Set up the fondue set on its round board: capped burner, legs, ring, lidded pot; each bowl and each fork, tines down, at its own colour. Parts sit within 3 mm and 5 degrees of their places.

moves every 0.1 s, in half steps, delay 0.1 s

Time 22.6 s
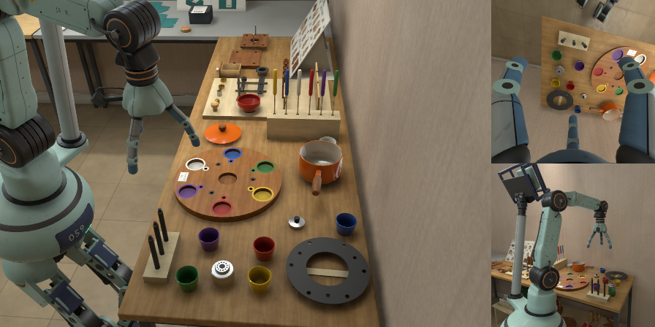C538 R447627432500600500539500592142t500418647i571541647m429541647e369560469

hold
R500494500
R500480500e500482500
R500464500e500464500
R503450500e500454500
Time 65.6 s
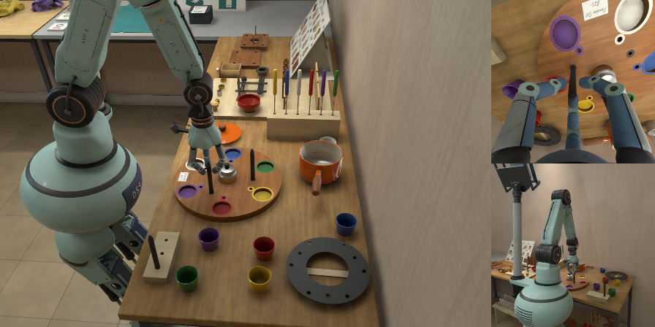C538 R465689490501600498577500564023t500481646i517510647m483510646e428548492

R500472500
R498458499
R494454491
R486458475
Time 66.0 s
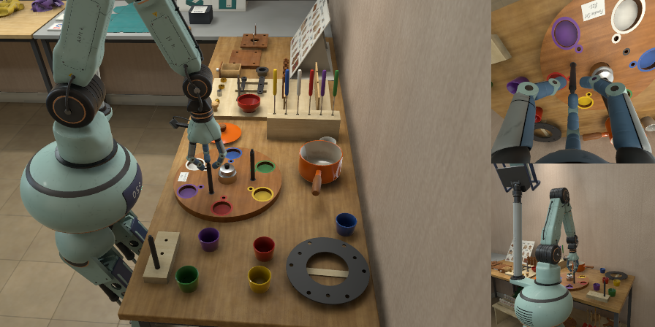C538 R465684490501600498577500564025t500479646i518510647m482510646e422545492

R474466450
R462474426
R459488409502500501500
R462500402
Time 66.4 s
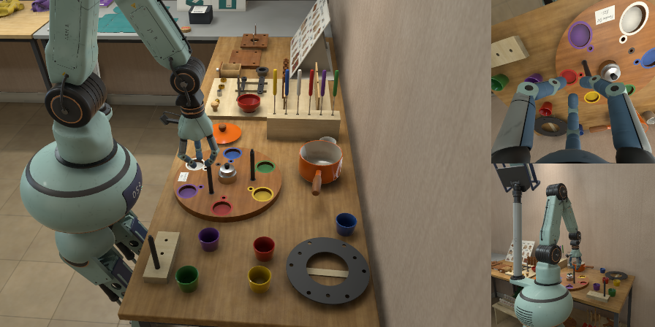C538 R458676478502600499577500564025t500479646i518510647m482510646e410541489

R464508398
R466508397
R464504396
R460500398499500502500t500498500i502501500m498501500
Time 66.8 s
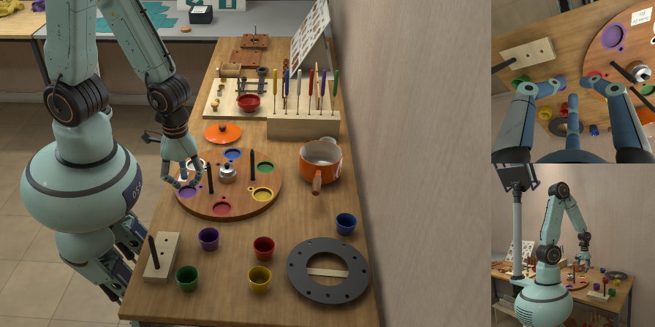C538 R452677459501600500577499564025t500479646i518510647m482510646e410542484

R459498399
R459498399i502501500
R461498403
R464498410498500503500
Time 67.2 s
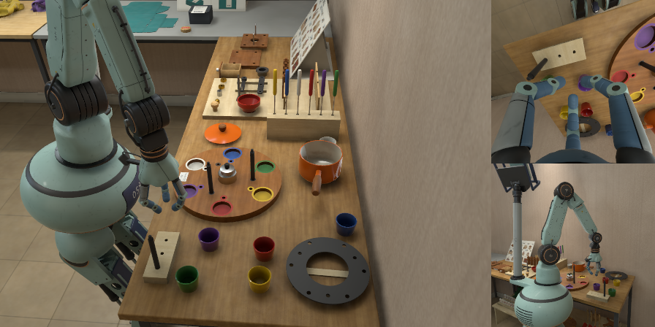C538 R443676437501600500577499564029t500478646i519511647m481511646e411543476

R471500430
R481504454
R490504476
hold
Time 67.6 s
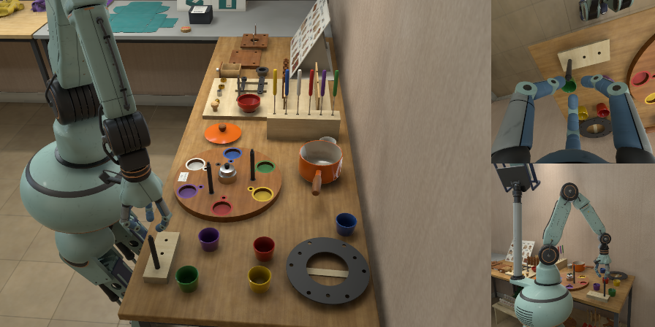C538 R437676422500600500577500564029t500477646i520511647m480511646e411545469

hold
R500500500500500500500
R500500500
hold
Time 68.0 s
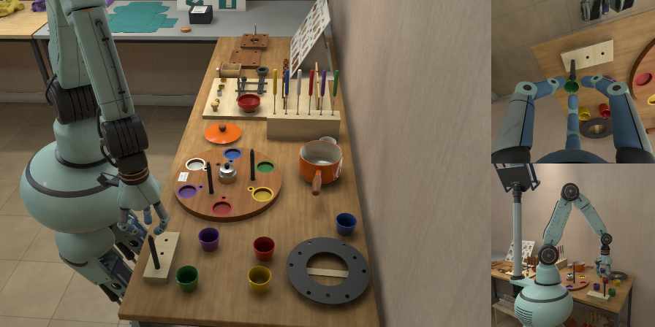C538 R436676421500600500577500564030t500477646i520511647m480511646e412545468

R500502500
R501514498
R501530498
R503540500
R503544500
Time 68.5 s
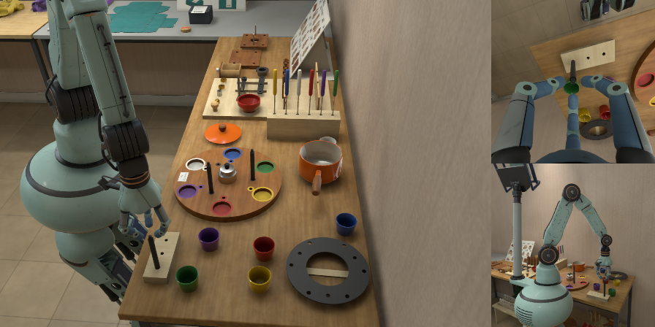C538 R437680421500600500577500564030t500477646i520511647m480511646e413546466

R500540500
R498530499
R500516500
hold
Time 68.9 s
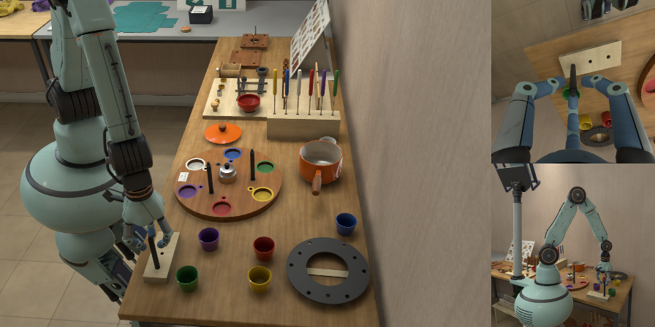C538 R437688421500600500577500564030t500477646i520511647m480511646e417550460

hold
Rt500504500i496498500m504498500
hold
Rt500504500i496498500m504498500
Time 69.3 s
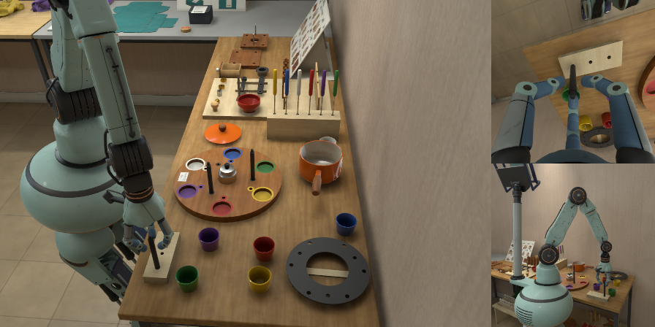C538 R437688421500600500577500564028t500478646i519511647m481511646e418550459

Rt500504500i496497500m504498500
Rt500504500i496497500m504498500
Rt500504500i495497500m504498500
Rt500504500i495498500m504497500
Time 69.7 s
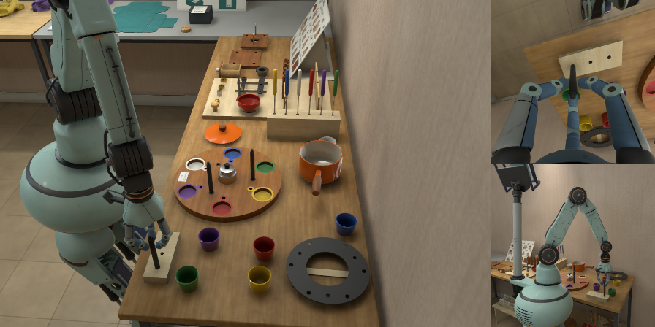C538 R437688421500600500577500564017t500484646i514508647m486508647e418550459

Rt500504500i495498500m504497500
Rt500504500i495497500m504497500
Rt500502499i495497498m504498498
Rt500508495i489493492m511494493
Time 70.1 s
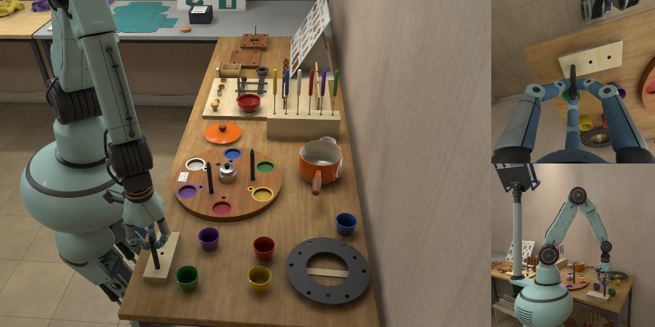C538 R437688421500600500577500564010t500487647i511507648m489506647e418550459

Rt500514492i482489487m517490488
Rt500515492i481489487m518490488
hold
hold
R500482500
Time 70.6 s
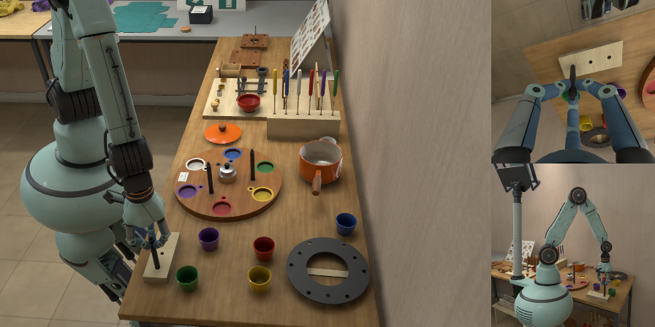C538 R437689421500600500577500564007t500488646i509506646m490506646e418550459

R500464500
R500454503
R503456510
R513466537
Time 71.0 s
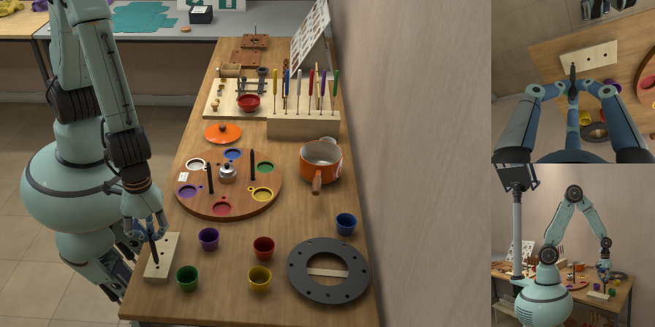C538 R437681421500600500577500564007t500488646i509506646m490506646e415547464

R526476567
R531482591
R533486602
R532488604
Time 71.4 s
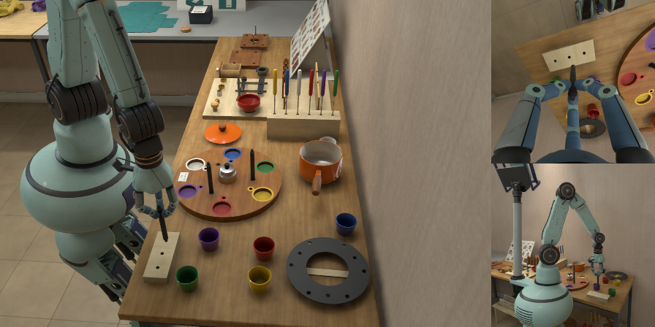C538 R442676437500600499577501564007t500488646i509506646m490506646e411543475

R530488605501500498500
R529488607
R526490607
R527492610
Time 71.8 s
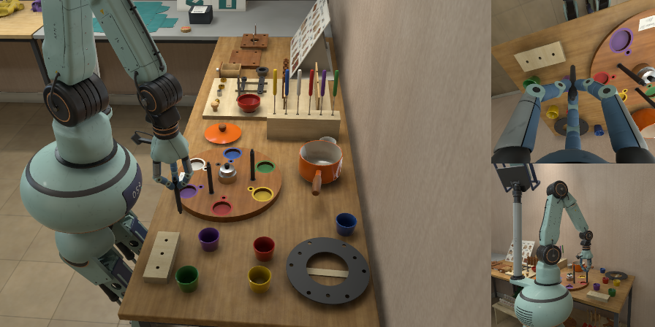C538 R448674459500600498577501564007t500488646i509506646m490506646e406540486

R526494607
R526498607
R527500610502500497500
R531504608
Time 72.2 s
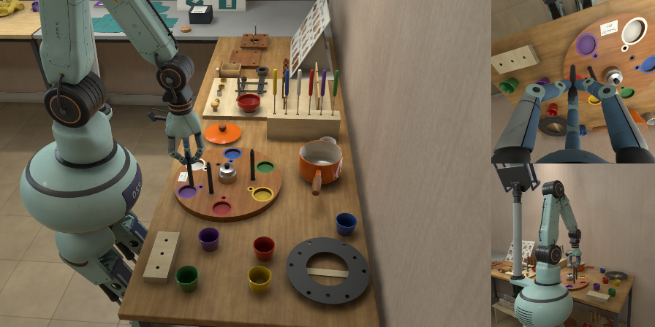C538 R454673483501600498577501564007t500488646i509506646m490506646e403540491

R532506606
R534510608
R536514607
R536518602
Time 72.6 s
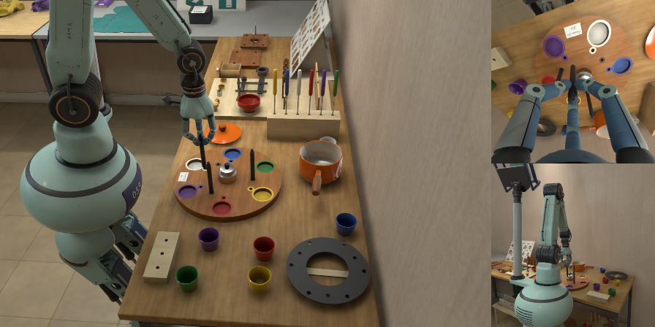C538 R461674505502600498577500564007t500488646i509506646m490506646e409541494

R534518593501500498500
R525518572
R518516547
R508510523
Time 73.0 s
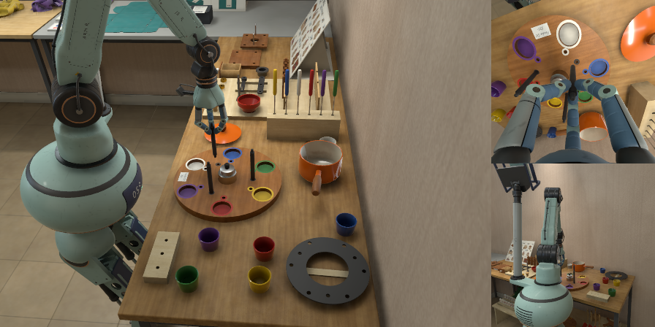C538 R467678523502600498577500564007t500488646i509506646m490506646e419544501

hold
R500500500
hold
R501502498
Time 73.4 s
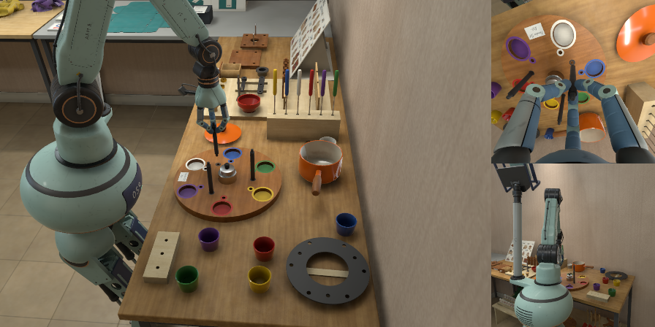C538 R468679524502600498577499564007t500488646i509506646m490506646e421545503

R501512498
R502524497i483489488
R502530497
R502528497
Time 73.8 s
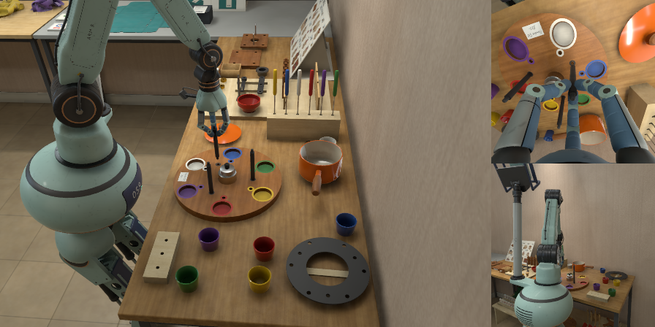C538 R468682524502600499577499564007t500488646i510505646m490506646e424547504

R501524498
R498520499
R500518500
R500516500
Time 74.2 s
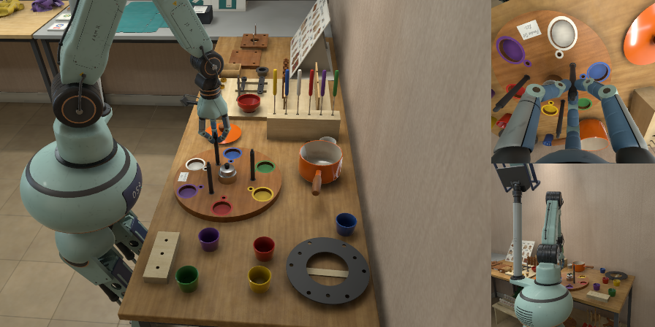C538 R468688524502600499577499564007t500488646i510505646m490506646e428549505

hold
R500502500
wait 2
Rt500510495i487491492m513492492
Rt500504498i495497497m505497497
Rt500499500i501501500m499501500
Rt500497500i503502500m497502500
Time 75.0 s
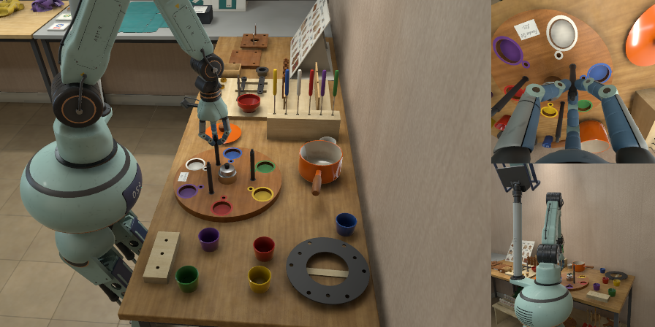C538 R468689524502600499577499564008t500487646i510506647m490506646e430550506

Rt500495500i504502500m496502500
Rt500494500i506503500m495503500
Rt500497500i504502500
hold
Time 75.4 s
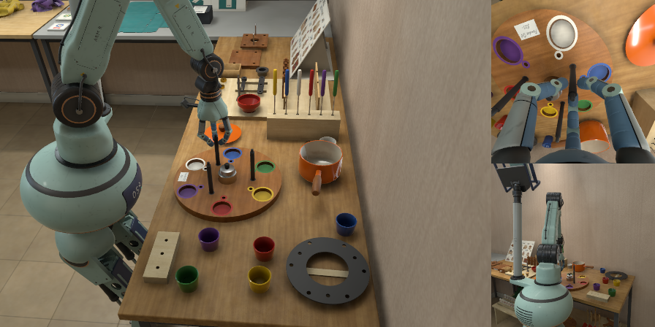C538 R468689524502600499577499564019t500481646i515509647m485509646e430550506

Rt500498500i503502500m497502500
R500496500m498501500
R500488500
R500472500
R501458498
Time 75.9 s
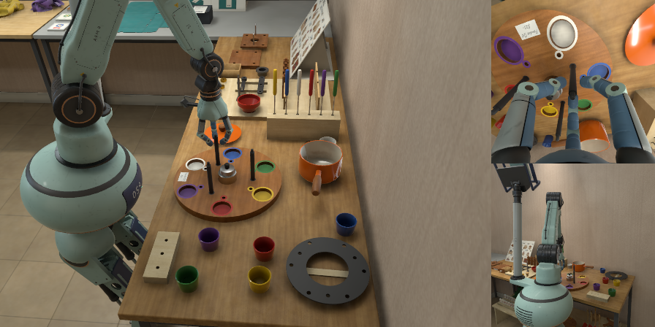C538 R468688524502600499577499564026t500479646i518511647m482510646e429549506

R511452491502504501500
R526456481504512501500
R548466463507522500500
R567476447507528500500t500496500i503502500m496502500
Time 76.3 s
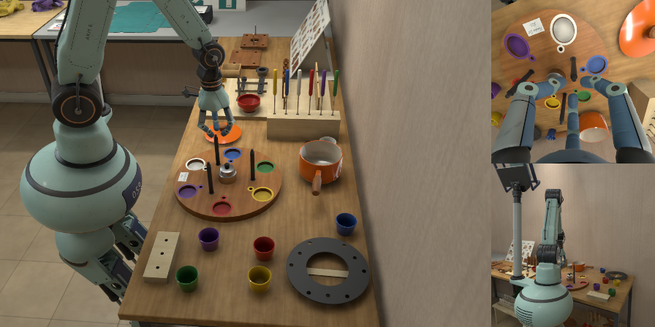C538 R471679522502600500579498561026t500479646i519511647m482510646e423546502

R575488436509532501500
R577496430510532500500t500494500i505503500m495503500
R572504426510532500500t500495500i504503500m496503500
R570510422509534501500t500494500i505503500m495503500
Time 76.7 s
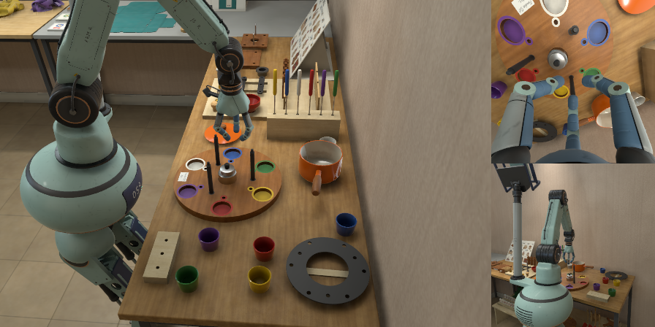C538 R487675509502600507591495541034t500475646i522513647m478512646e428548496

R569514421509534501500t500494500i505503500m495503500
R567518420510532503500
R563520422509532504500
R564522421509534504500t500496500i504502500m496502500
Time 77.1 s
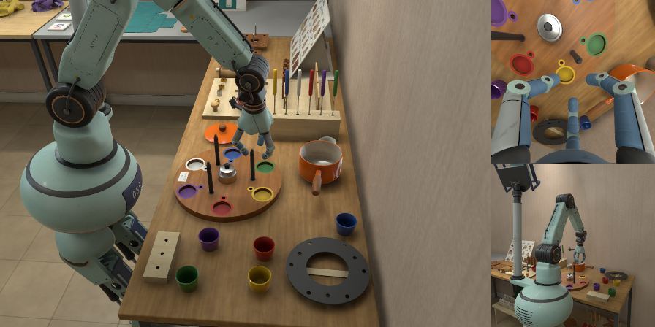C538 R503679490502599515599496514048t500467646i527516647m473516646e442557486

R564526421509534504500i504502500m496502500
R561528421509532504500t500495500i505503500m495503500
R561528421509532504500t500495500i505503500m495503500
R560530423509532504500
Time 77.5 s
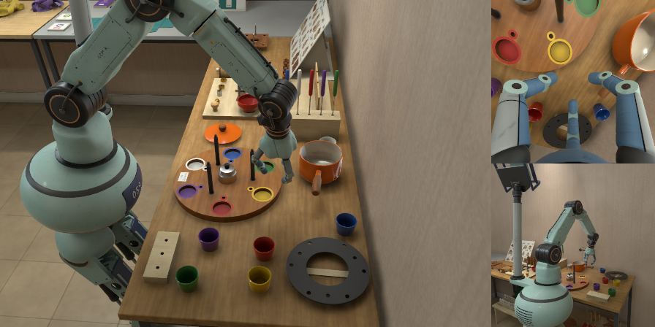C538 R515684475502598521600499491057t500464646i531518647m469518647e451565478

R560532423508532506500i502501500
R559534421510532507500t500496500i504502500m496502500
R559536421510532507500
R559536424510530507500
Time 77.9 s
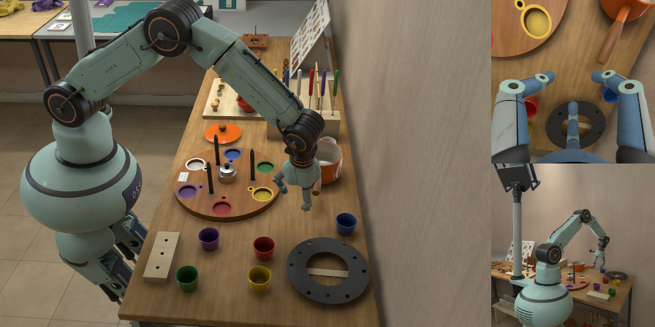C538 R529690458503596528594506467065t500459646i535520647m465520647e460581467

R557538427510530507500
R550538433510528507500
R539530449507522505500
R525522469505514503500
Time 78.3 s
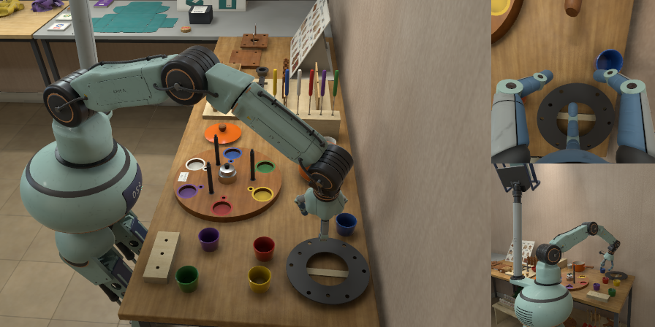C538 R541699443504594534584516448071t500457646i538522647m462522646e467604456

R513512485502508501500
hold
hold
hold
